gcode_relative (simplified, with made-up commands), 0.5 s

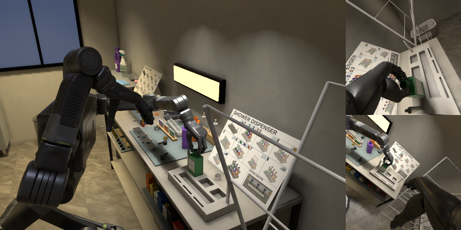R 323 -344 431, 0 0 -100, 89 45 0, 96, tips 15 -12 123, 21 106 124, 4 106 125, -13 107 122, -28 104 102. L 567 -50 156, 0 1 -100, -69 72 0, 18, tips 15 -30 124, 24 -63 125, 6 -64 125, -10 -43 56, -22 -42 51. Base. Camera 415 -1051 736, 5 93 -37, 100 -6 -2

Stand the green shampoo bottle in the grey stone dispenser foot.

T2 G91 G1 X0.0 Y0.0 Z0.0 A0.0 B0.0 C0.0 S31.3
T2 M100 (thumb) -1.7 21.8 4.1
T2 M100 (index) 1.4 -14.1 1.8
T2 M100 (middle) -0.5 -14.8 2.0
T2 M100 (ring) 0.2 1.2 1.1
